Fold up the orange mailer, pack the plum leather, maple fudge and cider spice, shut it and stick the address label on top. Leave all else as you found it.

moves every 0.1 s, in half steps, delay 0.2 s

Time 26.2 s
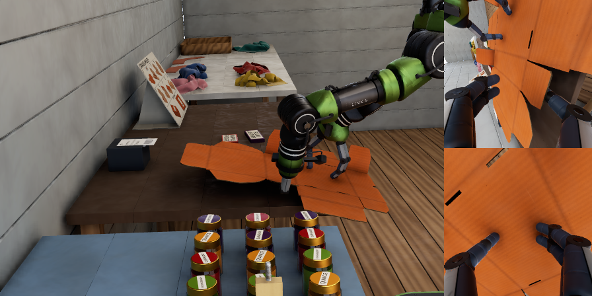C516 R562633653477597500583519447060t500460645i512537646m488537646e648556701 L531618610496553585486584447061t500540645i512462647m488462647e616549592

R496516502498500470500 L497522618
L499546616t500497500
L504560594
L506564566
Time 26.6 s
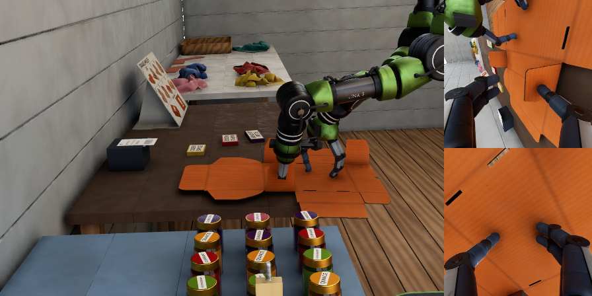C516 R561633653498600500585502447060t500461645i512538647m488538647e641555697 L530615625496553585486584447061t500540645i512462647m488462647e618550597

Ri500501500m500502500 L504550538
hold
hold
L502500496t500503501
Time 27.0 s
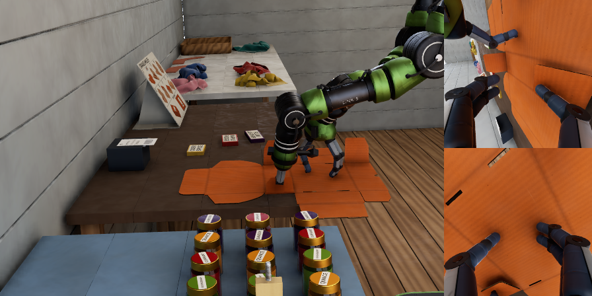C516 R561634653501600500585499447060t500462645i512538647m488538647e640554696 L530624637496553585486584447058t500538645i512462647m488462647e616549600

L499462456t500505501
R504512502t500499500 L503426410t500506501
Rt500499501 L524424370500500496500t500505501
L560452356499500490500t500503500
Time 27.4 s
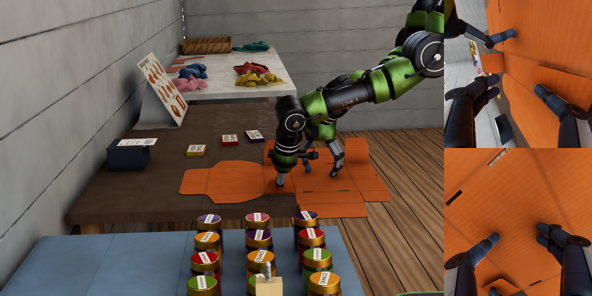C516 R561634653501600500585499447060t500461645i512538647m488538647e640554696 L530625636496553585486584447057t500536645i512462647m488462647e616549600

L594486360501500486500t500500499
Rt500498501 L619508371501502482500t500499499
L638518390501502482500
L651524407499502482500
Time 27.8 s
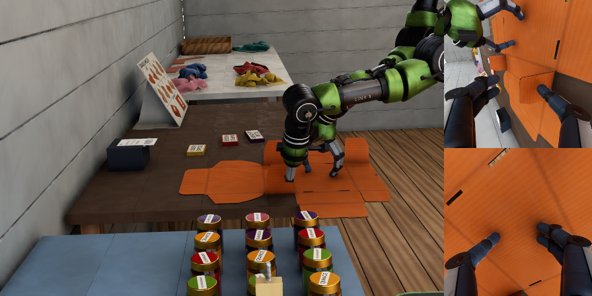C516 R561634653501600500585500447060t500462645i512538647m488538647e640554696 L537616617497553585489584447061t500540646i512462647m488462647e623552595

R504512502498502498500 L660528427499500482500
L667532444499500484500
Rt500498500 L672536462499500484500
L667540476499502486500
